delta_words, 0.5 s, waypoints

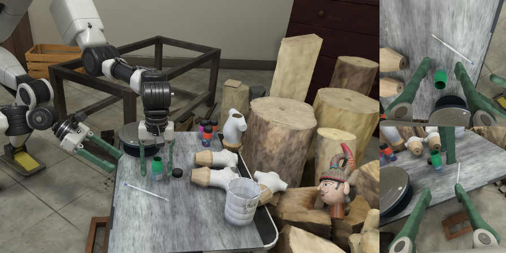R -202 592 799, 85 52 -10, -12 0 -99, 60. L -57 581 749, 3 100 -3, -100 3 -2, 62. Camera 646, 4 49 87, 100 -8 0

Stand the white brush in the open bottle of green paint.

R right 0 L left 39 down 15 near 1 tipaway 1 cw 24 tipleft 2
